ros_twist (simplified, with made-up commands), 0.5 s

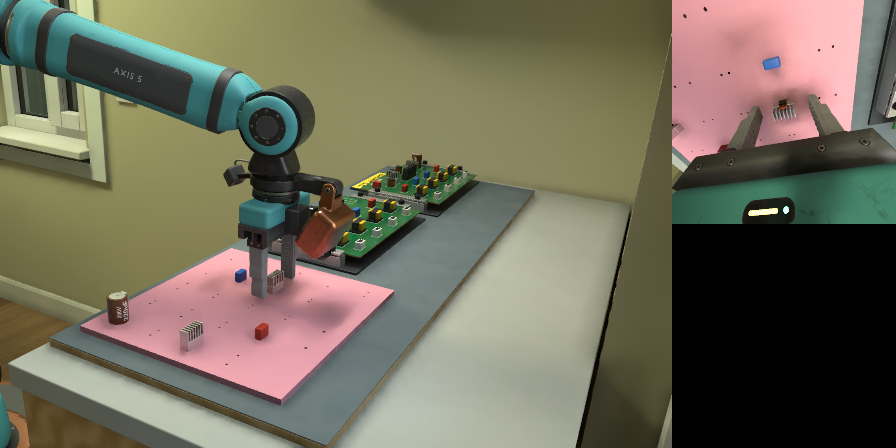R 650 68 38, 0 0 -100, 15 99 0, 65. Camera 975 -674 409, -29 90 -33, 95 32 5

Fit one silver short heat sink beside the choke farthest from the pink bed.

twist: {linear: {x: 0.001, y: -0.001, z: -0.001}, angular: {x: 0.00, y: 0.00, z: 0.00}}
gripper: {position: 0.000}
